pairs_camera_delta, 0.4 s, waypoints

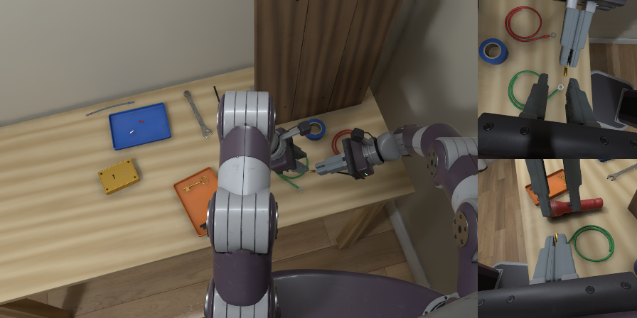R 211 24 1215, -83 30 47, -10 -91 41, 4. L 156 8 1198, 59 28 76, 8 91 -40, 28. Base. Camera 1255, -3 -40 -92

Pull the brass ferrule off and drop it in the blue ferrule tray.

R: position x=+7 y=-6 z=+0 rotation rx=-0.1 ry=+0.1 rz=+1.0 grip=-4 | L: position x=+7 y=+1 z=+0 rotation rx=+0.1 ry=+0.3 rz=-0.2 | base forward=+0 left=+0 turn_left=+0.0
